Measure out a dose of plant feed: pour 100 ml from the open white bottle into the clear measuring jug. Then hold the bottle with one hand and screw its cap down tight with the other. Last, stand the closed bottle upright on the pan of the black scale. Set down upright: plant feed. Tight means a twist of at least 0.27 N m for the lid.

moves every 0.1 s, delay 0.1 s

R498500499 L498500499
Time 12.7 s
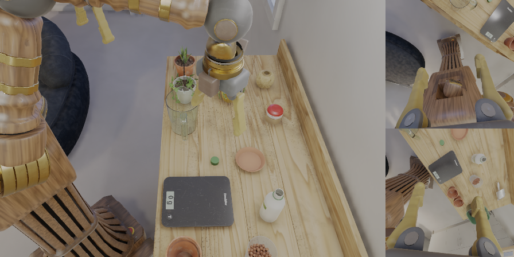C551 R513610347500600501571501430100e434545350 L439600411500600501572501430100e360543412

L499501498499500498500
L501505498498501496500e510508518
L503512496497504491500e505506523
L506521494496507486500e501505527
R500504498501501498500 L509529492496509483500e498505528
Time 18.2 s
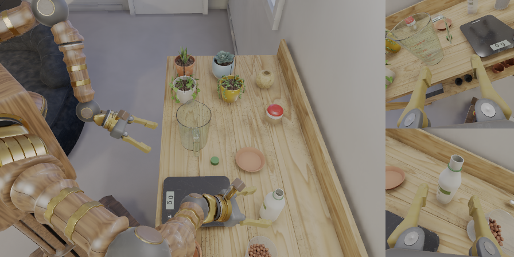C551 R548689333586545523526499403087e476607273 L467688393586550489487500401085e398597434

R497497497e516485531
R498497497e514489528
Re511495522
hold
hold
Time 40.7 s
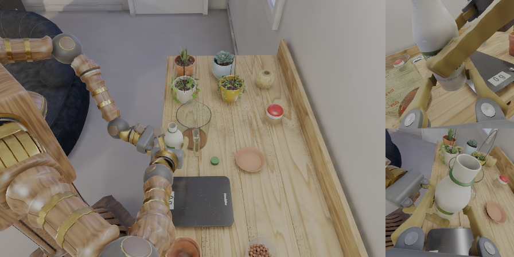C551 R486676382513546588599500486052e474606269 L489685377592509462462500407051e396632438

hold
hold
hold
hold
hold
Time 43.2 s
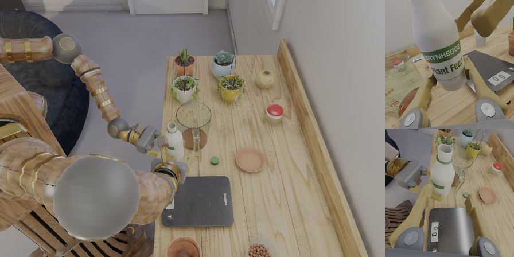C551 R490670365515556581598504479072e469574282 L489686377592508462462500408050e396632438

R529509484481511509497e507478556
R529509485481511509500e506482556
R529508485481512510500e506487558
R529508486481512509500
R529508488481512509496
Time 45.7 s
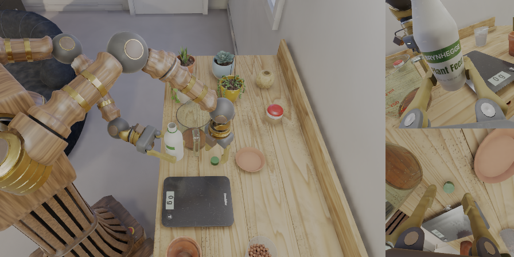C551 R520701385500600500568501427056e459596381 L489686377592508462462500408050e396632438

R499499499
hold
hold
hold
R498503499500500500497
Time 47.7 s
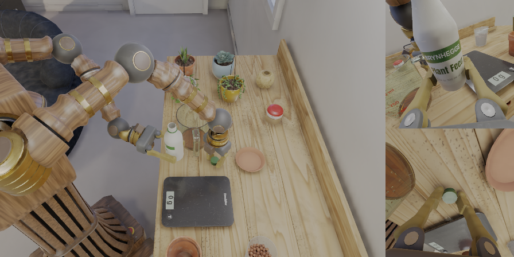C551 R519711385500600500568500427028e462603381 L489686377592508462462500408050e396632438

hold
hold
hold
R498490499
R498478499
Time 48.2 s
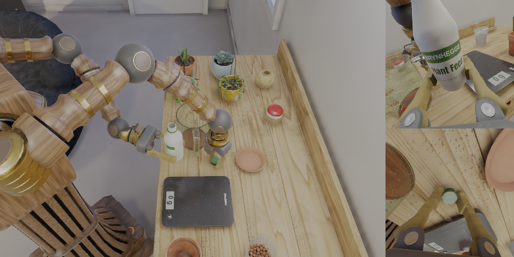C551 R519712385500600500568501427028e462603381 L489686377592508462462500408050e396632438

R499460499
R499445499500499499500
R498436498500489500500e490472498
R497434498500477500500e491470495
R494438497500465500500e493471492
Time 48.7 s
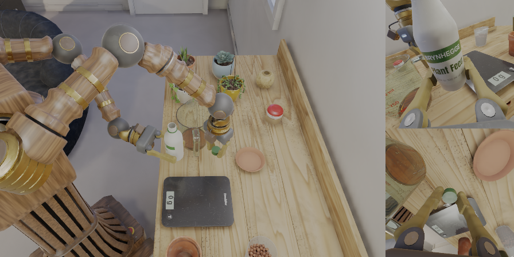C551 R519693385500600501573500431028e457592381 L489686377592508462462500408050e396632438

R492444497500459500500e493473491
R489450497500455500500e494476490
R488456497500452500500e496479489
R487460496500449500500e498480487
R487462497500446500500e499481486
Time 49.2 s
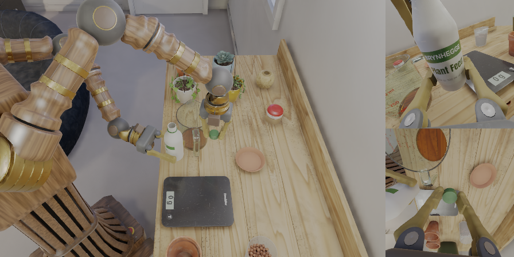C551 R516671384500600501599500486028e451574376 L489686377592508462462500408050e396632438

R486463497500443500500e500482484
R486464497500441500500
R486464496500440500500e497488489
R486464496500439500500e494491494
R484466496500437500500e493493498
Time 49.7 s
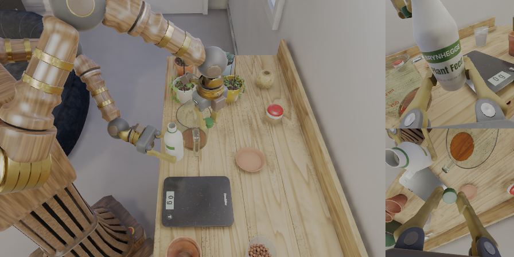C551 R511656383500600501577499564028e445560367 L489686377592508462462500408050e396632438

R482470496500436500500e493494498
R480475495500435500500e493495499
R478481495500435500500e495495496
R477487495500435500500e496497498
R477492495500435500500e497499500
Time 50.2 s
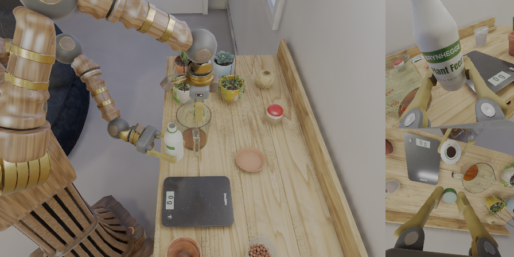C551 R503645382500600500495500600028e437552363 L489686377592508462462500408050e396632438

R478497495500435500500e499501502
R478500495500436500500e501502503
R479502495500438500500e502503504
R479502495500439500500e501504506
R480503495500441500500e504504504
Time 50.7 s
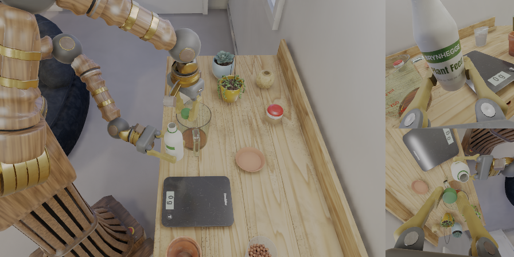C551 R495645381500600500418500557028e430548359 L489685377592508462462500408050e396632438

R481505496500442500500e505505505
R483508496500445500500e506507508
R484510496500448500500e509507509
R486510496500451500500e511508510
R489509497500453500500e512509511
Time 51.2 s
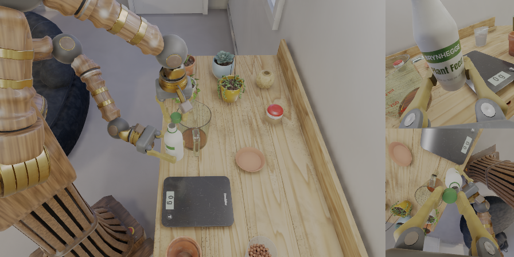C551 R488648380500600500402500480028e427546358 L489685377592508462462500408050e396632438

R491508497500457500500e513509510
R494506498500462500500e514509510
R496503498500474500500e513509510
hold
hold
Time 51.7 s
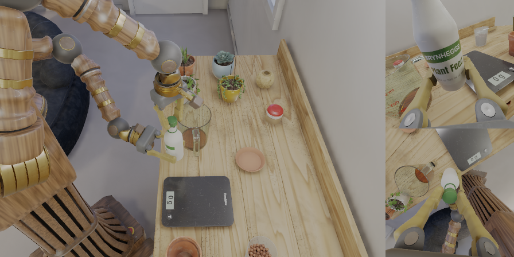C551 R485651379500600500426500432028e427546357 L489686377592508462462500408050e396632438

hold
hold
hold
R498501499
R498502499
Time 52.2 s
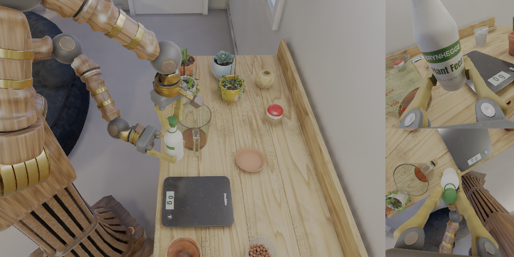C551 R485651379500600500427500431028e427546357 L489685377592508462462500408050e396632438

R498504498
R498504498
R498505498
R498505499
R498505499
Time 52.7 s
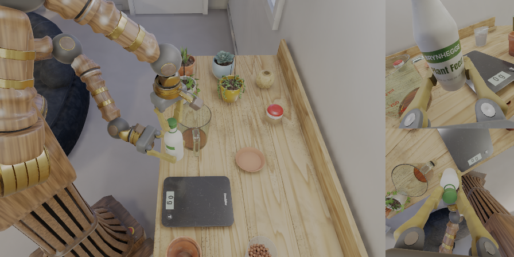C551 R485653379500600500427500431028e428546358 L489685377592508462462500408050e396632438

R499504499
R499504498
R499504498
R498504498
R498504499
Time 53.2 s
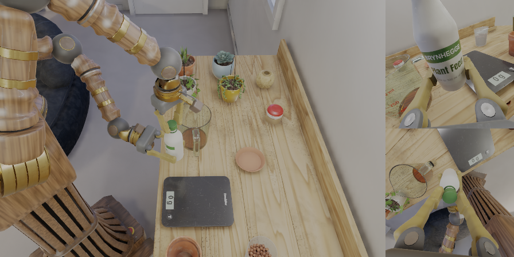C551 R485655379500600500427500431028e429547358 L489686377592508462462500408050e396632438

R499504499
R499503499
hold
R498499498 L498498499
R498499498
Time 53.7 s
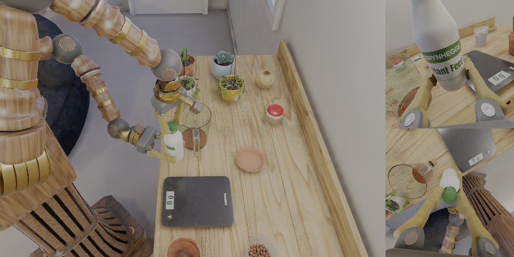C551 R485656379500600500427500431028e430547359 L489686377592509462462500408050e396633438

hold
hold
hold
hold
R499499498500507500500
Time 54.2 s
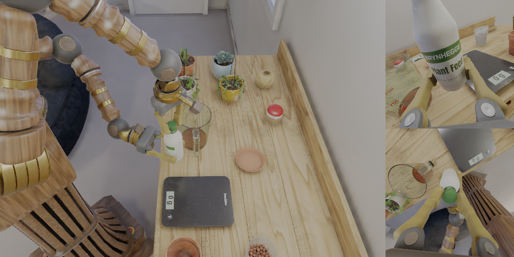C551 R485656379500600500427500431028e430547358 L489686378592508462462500408050e396632438

R499500498500520500500
R499501498500537500500
R499501499500552500500
R498501499499561500500
R498500499499564500500e496524533
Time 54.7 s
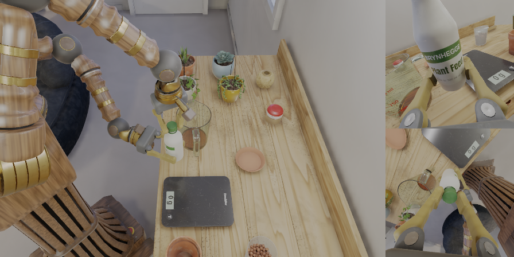C551 R485657379500600501405500468028e427549363 L489686378592509462462500408050e396632438

R498500499499550500500e505517520
R498500498500539500500
R499500498500542500500e512512511
R499500498500545500500e513511511
R499500499500537501500e516508506
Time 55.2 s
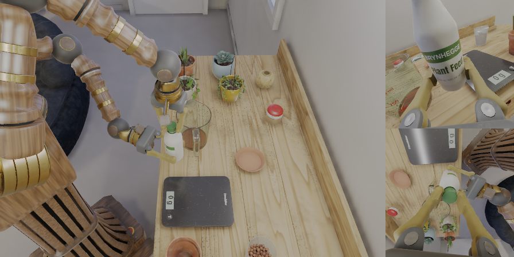C551 R485657379501600500407501538028e423552368 L489686378592509462462500408050e396632438

R499500498500538501500e513510509
R499501498501540500500e512511510
R498500498500535500500e513509508
R498500499500536500500e512510510
R498500499500544500500e511512512
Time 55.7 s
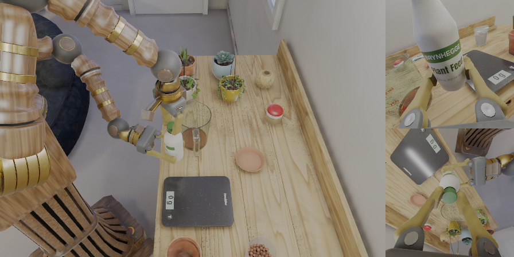C551 R485657379500600500441500581028e423552368 L489686378592509462462500408050e396632438

R499500499500542500500
R498500499500528500500
hold
hold
hold
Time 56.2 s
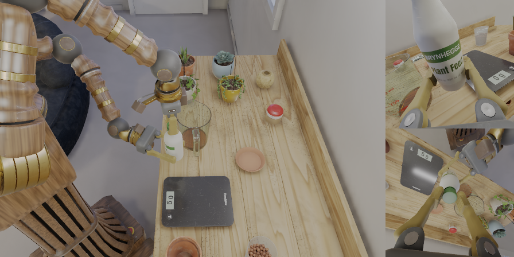C551 R485657379501600500479500598028e422553370 L489686378592508462462500408050e396633438

hold
R499500498500514500500e517506503
R499500498501529500500e520504499
R499500498501548500500e519504499
R499500498501560500500e516507504
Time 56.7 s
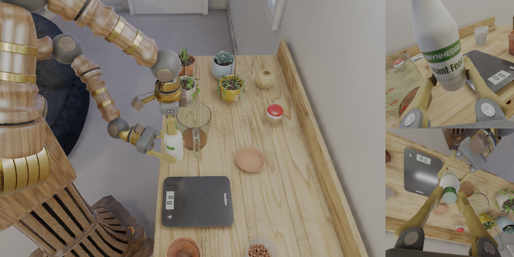C551 R485657379500600500498500600028e423552369 L489686378592508462462500408050e396633438

R498499499500568500500e513509508
R498499499500570500500e512510510
R498500499500571500500e512511510
R499500498500571501500e512511510
R499500498500570501500e513511510
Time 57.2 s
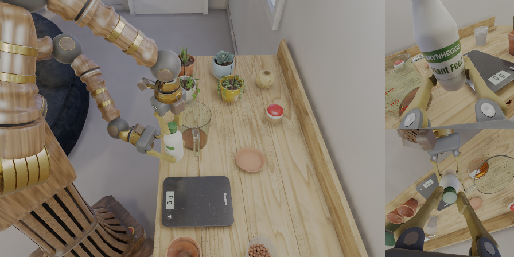C551 R485657379501600500581499559028e424551367 L489686378592508462462500408050e396632438

R499499499500568501500e513510509
R498499499500563500500e512510509
R498499499500557500500e512510510
R498499498500550500500e511511510
R498499498501545501500e513510509
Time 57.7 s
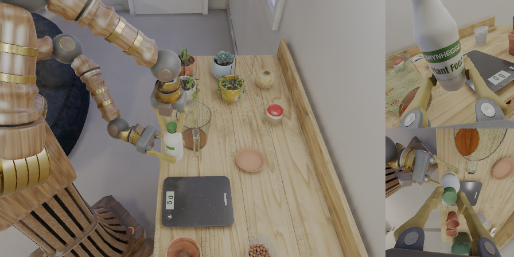C551 R485657379501600500596499472028e424552367 L489686378592508462462500408050e396632438

R499499498501538501500e512511511
R499499499501532501500
R499499499500525500500e511512512
R498499499500521500500e512510508
R499499499500515500500
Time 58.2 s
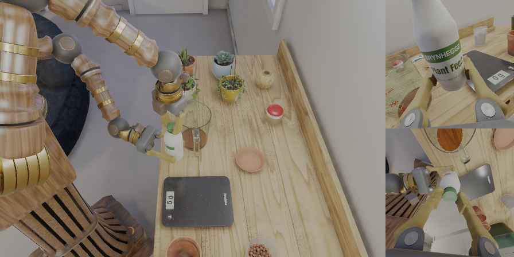C551 R485657379500600500572500430028e424552368 L489686378592508461461500408050e396632438

R499499498500510500500
R499499499500507500500
hold
R499499499500505500500
R499499498
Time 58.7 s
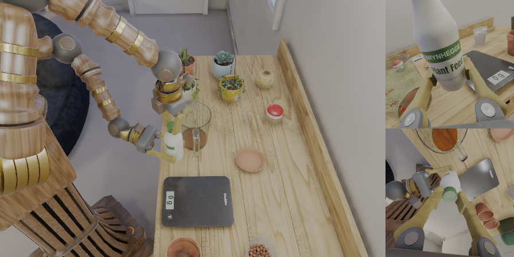C551 R485657379500600500563500423028e424552368 L489686378592508461461500408050e396632438

R499499498500504500500
hold
hold
hold
hold
